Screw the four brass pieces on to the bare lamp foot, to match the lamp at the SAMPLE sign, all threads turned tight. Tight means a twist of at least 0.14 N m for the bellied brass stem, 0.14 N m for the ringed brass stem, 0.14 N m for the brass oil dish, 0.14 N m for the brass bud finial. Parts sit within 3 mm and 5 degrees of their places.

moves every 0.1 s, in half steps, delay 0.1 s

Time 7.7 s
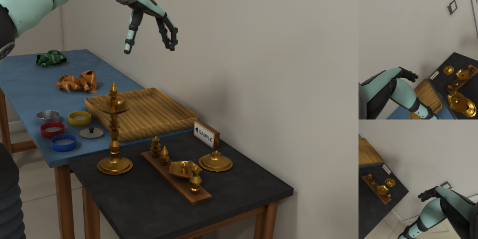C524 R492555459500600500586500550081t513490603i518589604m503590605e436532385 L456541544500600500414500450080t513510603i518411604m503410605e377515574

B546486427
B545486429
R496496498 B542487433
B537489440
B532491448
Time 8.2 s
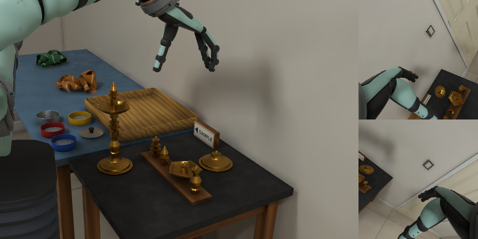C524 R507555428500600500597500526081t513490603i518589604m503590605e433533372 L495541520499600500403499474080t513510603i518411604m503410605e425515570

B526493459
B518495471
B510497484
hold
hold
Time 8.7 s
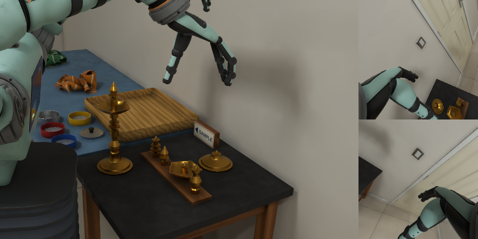C524 R510555416500600500599500517081t513490603i518589604m503590605e431533368 L507540509500600500401500483080t513510603i518411604m503410605e442515566

hold
hold
hold
hold
hold
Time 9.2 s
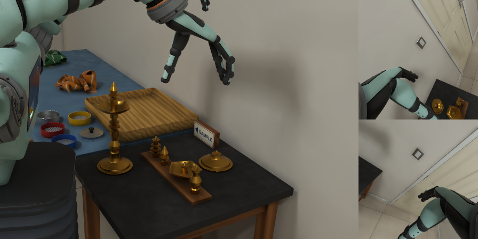C524 R510555417500600500599500517081t513490603i518589604m503590605e431532368 L507540509500600500401500483080t513510603i518411604m503410605e443515566

hold
hold
hold
L507498504500514500500t500495501i500505501m500505500
L520500506500530500500t500490501i500510501m500511500
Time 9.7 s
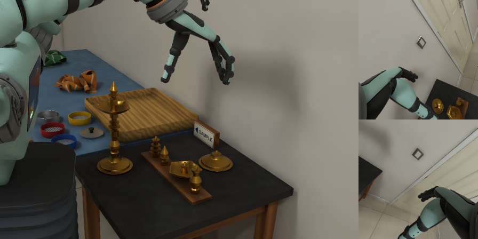C524 R509555417500600500599500517081t513490603i518589604m503590605e431532368 L508540509500600501400500491080t513507604i518415605m503413605e443516567

L529506511500542500500t500494502i500504501m500504500
L531518512499546499500t500485502i500509501m500506500
L517548509499536499500t500497500i500503500
L504578504500522500500t500500499m500504500
L496592501500514500500t500503498i500499499
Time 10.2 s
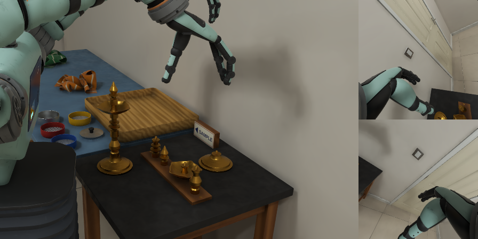C524 R510555417500600500599500517081t513490603i518589604m503590605e431532368 L513552511500600501402500521064t513498605i518422606m503421605e450528576

L494596500499510501500t500495500i500504500m500504500
L496596501499510501500t501481500i500513500m500508499
L497596503499510499500t500501500i500499500m500499500
L496598501499510499500
L496598501499510501500
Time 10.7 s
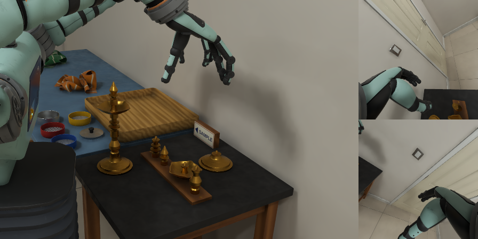C524 R510555417500600500599500517081t513490603i518589604m503590605e431532368 L513579511501600500405500531058t513494605i518425606m503423605e455541584

L496596501499510501500m500499500
L496596501500510500500
L496598501500510500500
L496598501500510500500
L496596501500510500500
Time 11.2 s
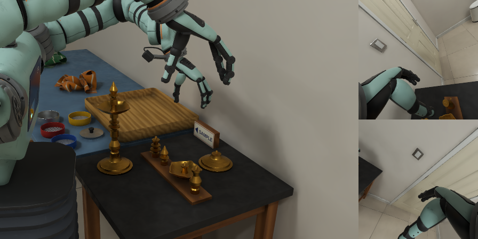C524 R509555417500600500599500517081t513490603i518589604m503590605e431532368 L512607511500600500408500540064t513499605i518422606m503422605e459557587

L496598501500510500500
L496598501499510499500
L497596500499510499500
L503588503500508500500
L513578505500506500500
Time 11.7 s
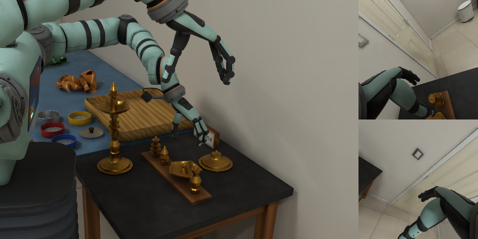C524 R509555417500600500599500517081t513490603i518589604m503590605e431532368 L513635511499600500412499548064t513499605i518422606m503422605e461575588

L522558506499504499500e506538492
L528540509
L528528509
L522520506
L510508505
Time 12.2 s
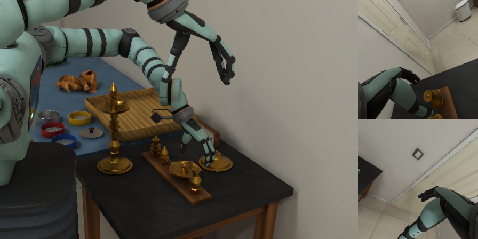C524 R510555417500600500599500517081t513490603i518589604m503590605e431533368 L520647512500600500413500550064t513499605i518422606m503422605e463583586

hold
L499496501
hold
L497498500t500499500i500502500m500503500
L499510499t500496500i500504500m500505500
L499522499i500504500m500505500
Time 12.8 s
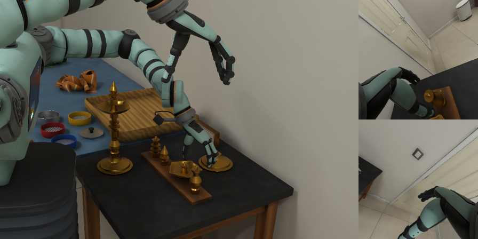C524 R509555417500600500599500517081t513490603i518589604m503590605e431533368 L521648512500600500413500550060t513498605i518424606m503425605e463584585

L500526500501500499500i500504500m500505500
L499524501t500497500i500504500m500505500
L497516500t500496500i500504500m500505500
L497508500i500504500m500505500
L499502501t500496500i500505500m500505500
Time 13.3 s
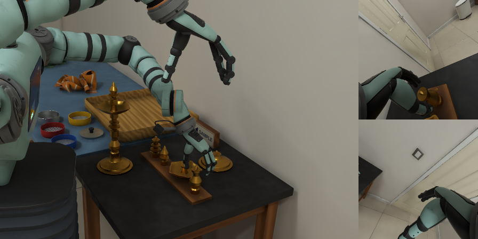C524 R510555417500600500599500517081t513490603i518589604m503590605e431533368 L521654512500600500413500550048t513492605i518430605m504432605e463588584

Lt500496500i500505500m500505500
Lt500496500i500505500m500505500
Lt500496500i500505500m500505500
Lt500496500i500505500m500505500
Lt500495500i500506500m500505500
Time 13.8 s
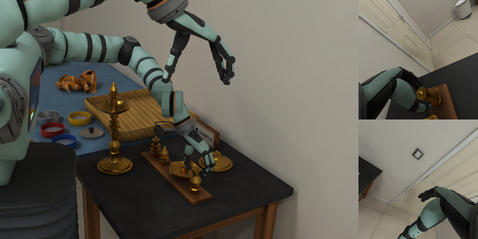C524 R510555417500600500599500517081t513490603i518589604m503590605e431533368 L521655512500600500413500550035t513487605i518438606m504440605e463588584

Lt500495500i500506500m500505500
Lt500495500i500506500m500505500
Lt500495500i500506500m500505500
Lt500499500i500506500m500505500
Li500502500m500505500
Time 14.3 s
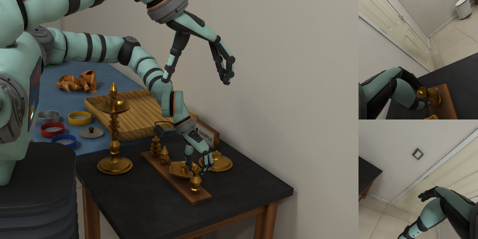C524 R509555417500600500599500517081t513490603i518589604m503590605e431533368 L521655512500600500413500550023t513483605i518446606m504447606e463588584

Lt500492499i500504499m500501499
Lt501485496i500507497m500502498
Lt501481495i499510496m500504497
hold
Lt501484496
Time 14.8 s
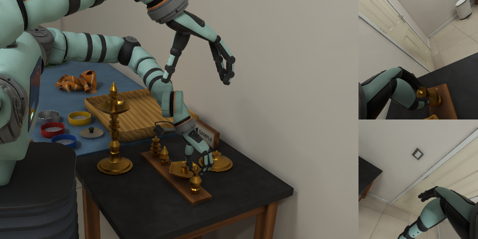C524 R509555417500600500599500517081t513490603i518589604m503590605e431533368 L521655512500600500413500550021t513480604i517447605m503447605e463588584

hold
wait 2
L499492501
L499488501
L497482500
L496474501
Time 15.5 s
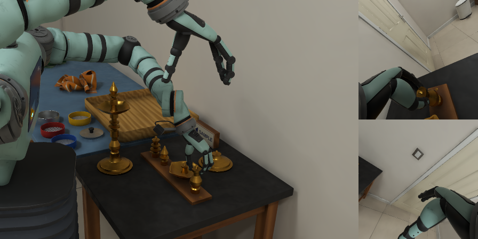C524 R510555417500600500599500517081t513490603i518589604m503590605e431533368 L521654512500600500413500550021t513481605i517447605m503447605e463587584

L496470501
L497468500
L497470500
L499480501
hold
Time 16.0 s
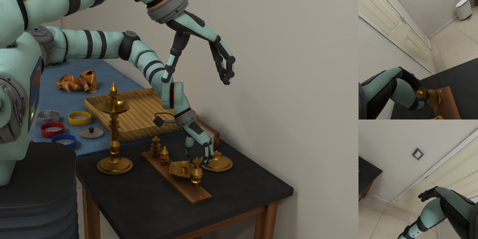C524 R510555417500600500599500517081t513490603i518589604m503590605e431533368 L521647512500600500413500550021t513481605i517447605m503447605e463583585

hold
hold
hold
hold
L494492500
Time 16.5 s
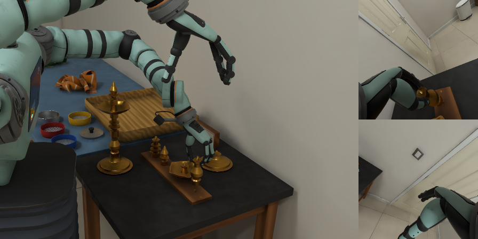C524 R510555417500600500599500517081t513490603i518589604m503590605e431533368 L521647512500600500413500550021t513481605i517447605m503447605e463583585

hold
L496494501
hold
hold
L498486504
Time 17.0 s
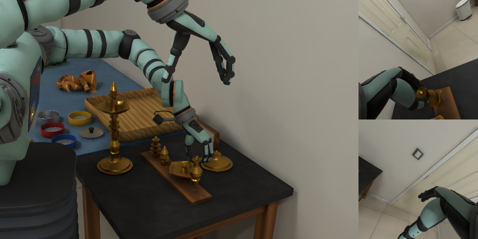C524 R510555417500600500599500517081t513490603i518589604m503590605e431533368 L520647512500600500413500550021t513481605i517447605m503447605e463583585

L501478510
L509478530
L519482553500498500500
L527484573499496501500
L533484585499494501500
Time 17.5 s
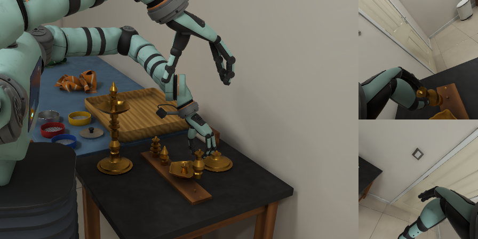C524 R510555417500600500599500517081t513490603i518589604m503590605e431533368 L524643521500600500413500549021t513481605i517447605m503447605e459580590

L535482590500494500500e481484523
L535482590501496499500e482486519
L533484585501496499500e487494515
L530488582
L530494579
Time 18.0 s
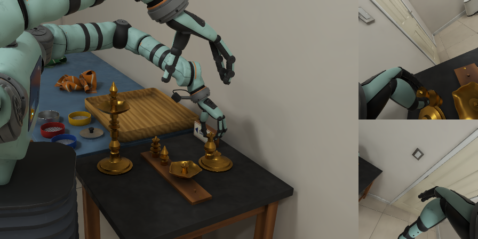C524 R509555417500600500599500517081t513490603i518589604m503590605e431533368 L534640545500600500411500545021t513481605i517447605m503447605e454578596

L529496572
L521502557
L513506540
L505510520
L501510504
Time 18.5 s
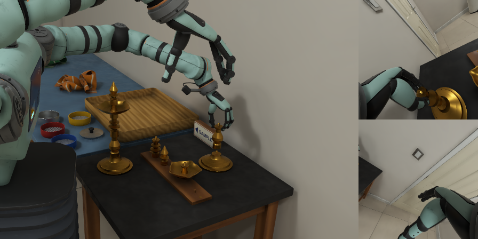C524 R510555417500600500599500517081t513490603i518589604m503590605e431533368 L540643561500600500411500545021t513481605i517447605m503447605e453581597

L499504499
hold
hold
L496498498
L496500498
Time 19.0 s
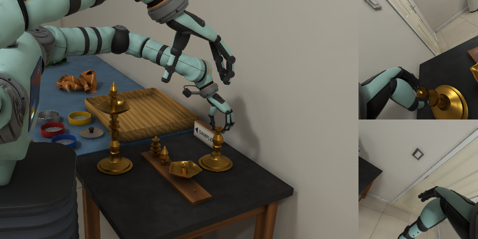C524 R510555417500600500599500517081t513490603i518589604m503590605e431533368 L541644561500600500411500545021t513481605i517447605m503447605e453582597

L496500498
L496500498
L496502498
L497504500t500484496i500510497
hold
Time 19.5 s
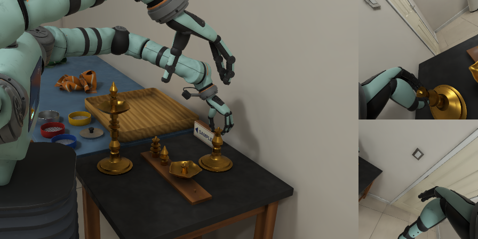C524 R510555417500600500599500517081t513490603i518589604m503590605e431533368 L540646560500600500411500545021t513481605i517447605m503447605e453583596

hold
hold
L497496500
L497498500
L497498500
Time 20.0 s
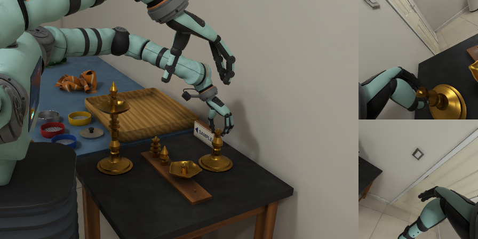C524 R510555417500600500599500517081t513490603i518589604m503590605e431533368 L540647561500600500411500545021t512481604i518447605m503447605e453584596

L497500500500502500500
L497500500500520500500
L497500500500544500500
L497500500500562500500
L496500501500572500500
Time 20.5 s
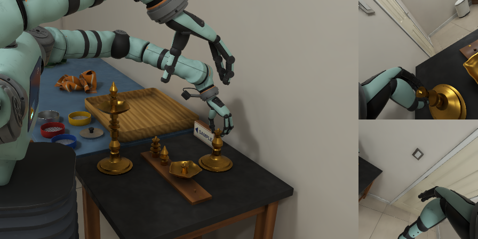C524 R509555417500600500599500517081t513490603i518589604m503590605e431533368 L540647560500600500423500564021t512480604i518447605m503447605e455589594

L496498501500568500500
L497498500500554500500
L497498500500530500500
hold
hold
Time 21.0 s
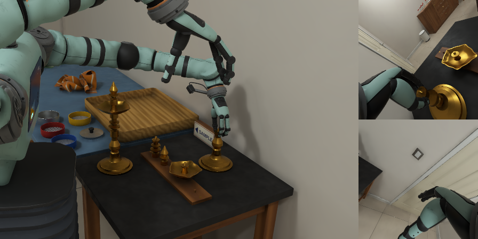C524 R510555417500600500599500517081t513490603i518589604m503590605e431533368 L540647560500600500460500592021t513480604i518447605m503447605e461593585

L497500500t501488497i500508497m500503499
L497498500t500496499i500503499m500501499
L497496500t500501500i500499500m500499500
L496490501t500501500i500499500m500499500
L496476501t500501500i500498500m500498500
L491462503500502500500t500502500i500498500m500498500
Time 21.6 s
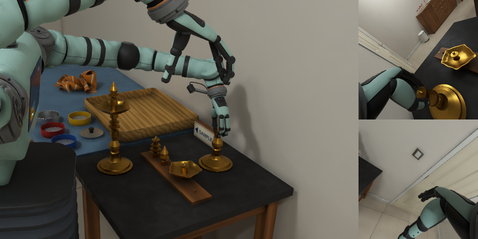C524 R510555417500600500599500517081t513490603i518589604m503590605e431533368 L540646560500600500460500592024t513482605i518445605m503446605e461592586

L460460504500504500500t500505500i500493500m500493500e475476540
L426466506500508500500t500509500i500488500m500487500e444476569
L404484508499510501500t500513500i500484500m500484500e430486574
L392504511497512503500t500509500m500487500
L391512509497512503500
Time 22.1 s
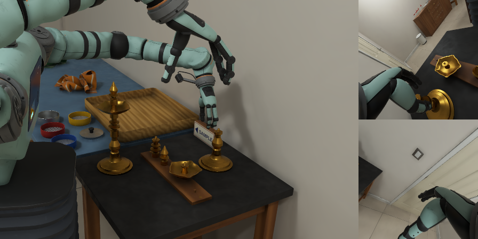C524 R509555417500600500599500517081t513490603i518589604m503590605e431533368 L523639562501600501466500594050t513493605i518430606m503431605e445587603

L394514509499512501500
L398518508499510501500
L408522507499508501500
L426526506499506501500
L442530505
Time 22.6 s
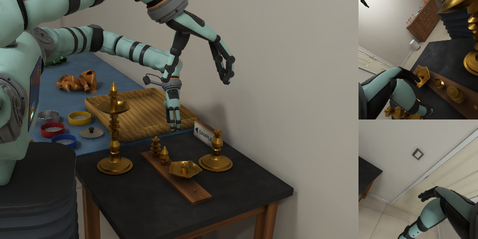C524 R509555417500600500599500517081t513490603i518589604m503590605e431533368 L495646564501600500475500597057t512496605i518426605m503426605e426586614

L459528503
L472522502500502503500e487500504
L483512502
hold
hold
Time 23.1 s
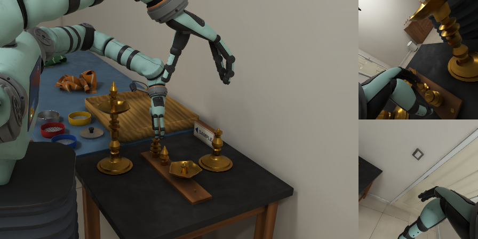C524 R509555417500600500599500517081t513490603i518589604m503590605e431532368 L488651565500600500476500597057t512496605i518426605m503426605e422586615

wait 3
L499496499
hold
L499498499
hold
hold
L497508500t500497500i500502500m501503500
L499520499t500495500i500505500m501505500
L499524499m500505500
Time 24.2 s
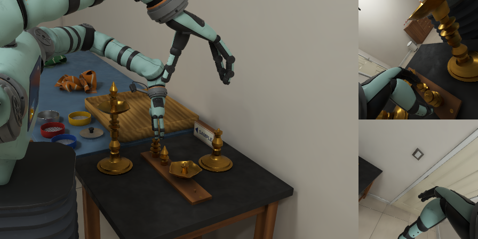C524 R509555417500600500599500517081t513490603i518589604m503590605e431532368 L489653565500600500476500597055t513495605i518427605m503427605e422587615

L496522498t500496500i500505500m500505500
L497514500t500496500i500505500m500505500
L499508499t500496500i500505500m500505500
L499502499t500496500i500505500m500505500
Lt500496500i500505500m500505500
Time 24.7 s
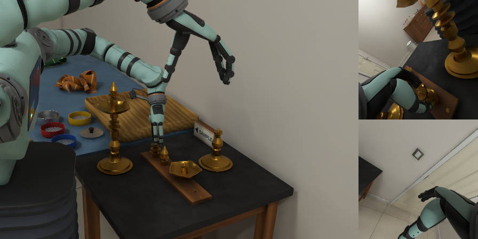C524 R509555417500600500599500517081t513490603i518589604m503590605e431532368 L488658564500600500476500597040t513488605i518435605m504435605e423590614

Lt500496500i500506500m500505500
Lt500496500i500505500m500505500
Lt500495500i500506500m500505500
Lt500495500i500506500m500505500
Lt500495500i500506500m500505500
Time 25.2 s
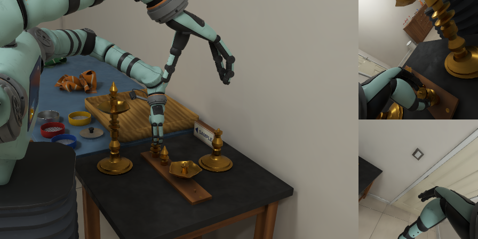C524 R509555417500600500599500517081t513490603i518589604m503590605e431532368 L489658564500600500476500597026t513482605i518444606m504443605e422590614

Lt500498500i500506500m500505500
Lt500501500i500501500m500505500
Lt500498499i500503499m500501500
Lt500491498i499506498
Lt501485497i499508498m500501499
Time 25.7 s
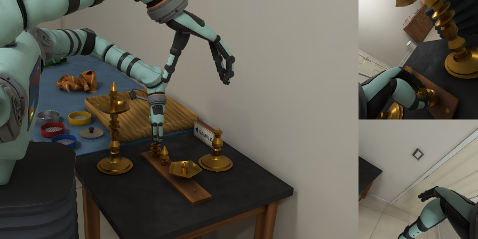C524 R509555417500600500599500517081t513490603i518589604m503590605e431532368 L489658564500600500476500597021t513482605i518448606m504448605e423590614

Lt501484496i499510497m500503498
Lm500504498
Li500511496m500505498
L499494499i500512496
L499488499t501485496
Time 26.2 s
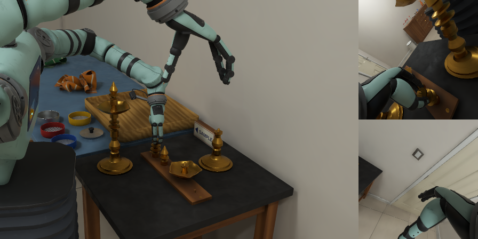C524 R509555417500600500599500517081t513490603i518589604m503590605e431532368 L488658564500600500476500597019t513479604i518448606m503448605e423590614

L499482501
L497476500t502484496
L497472500
L497470500
L499472499
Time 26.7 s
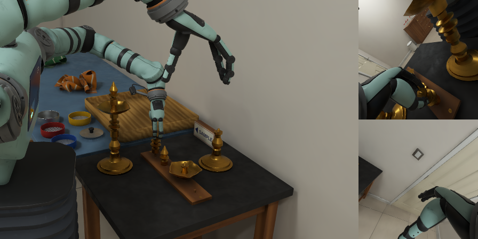C524 R509555417500600500599500517081t513490603i518589604m503590605e431532368 L488652565500600500476500597019t512479604i519448606m503448605e422587615

L499482499
hold
hold
L504490499499494499500
L516482499499486499500
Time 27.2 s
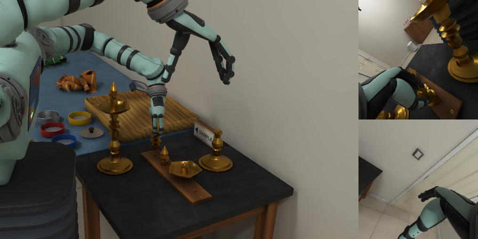C524 R510555417500600500599500517081t513490603i518589604m503590605e431532368 L489650565500600500474500597019t512479604i519448606m503448605e421585615

L531468495500474500500
L546456493500462500500
L554448493501454499500
L558444495501452499500
L560444493499450499500
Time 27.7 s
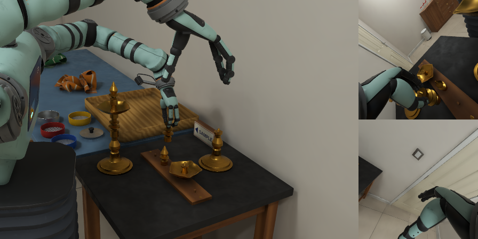C524 R510555417500600500599500517081t513490603i518589604m503590605e431532368 L502639564500600500442500581019t512479604i519448606m503448605e426580614

L561444492499450499500e530468488
L560442493501450499500t503484496i498512496
L562442494501450499500
L570450492500456497500
L578458493500464497500
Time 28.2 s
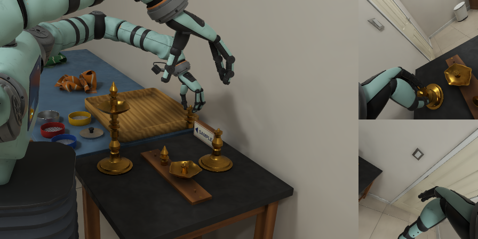C524 R509555417500600500599500517081t513490603i518589604m503590605e431532368 L520625562500600500412500547019t513479604i518448606m503448605e437573609

L581474493501476499500
L577488491501490499500
L561500495
L543508496
L520510498
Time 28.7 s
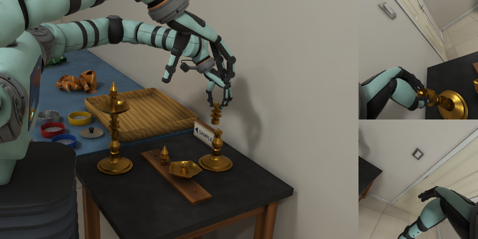C524 R510555417500600500599500517081t513490603i518589604m503590605e431532368 L539623560500600500407500537019t513479604i518448606m503448605e451576599

L503512500
hold
hold
L499496501
hold
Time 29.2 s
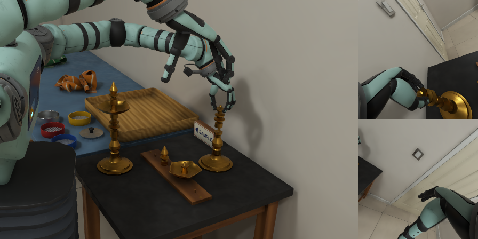C524 R509555417500600500599500517081t513490603i518589604m503590605e431532368 L540626560501600500407501537019t513479604i518448606m503448605e451577599

hold
L497496500
L497498500
L499498501
L500500503
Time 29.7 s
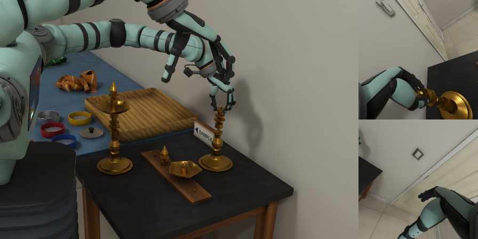C524 R509555417500600500599500517081t513490603i518589604m503590605e431532368 L540626560501600500407501537019t513479604i518448606m503448605e451577599

hold
L499498501
hold
hold
hold
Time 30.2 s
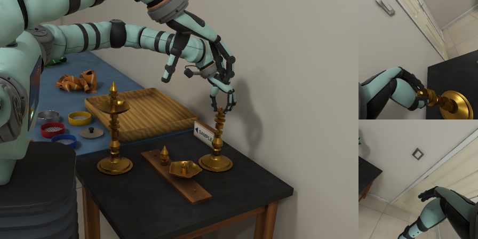C524 R510555417500600500599500517081t513490603i518589604m503590605e431532368 L541627561501600500407501537019t513479604i518448606m503448605e451578599

hold
hold
L496496498t501484496
hold
L496498498
L497502500
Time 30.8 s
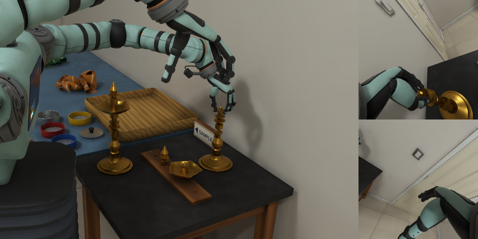C524 R510555417500600500599500517081t513490603i518589604m503590605e431532368 L540627560501600500407501537019t513479604i518448606m503448605e451578599

L497504500
hold
hold
hold
hold
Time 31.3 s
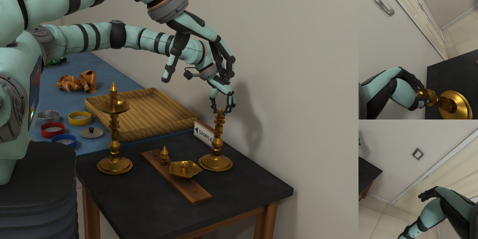C524 R510555417500600500599500517081t513490603i518589604m503590605e431532368 L540628560501600500407501537019t513479604i518448606m503448605e451578599

hold
L496494501
hold
hold
L497496500
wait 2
L497498500
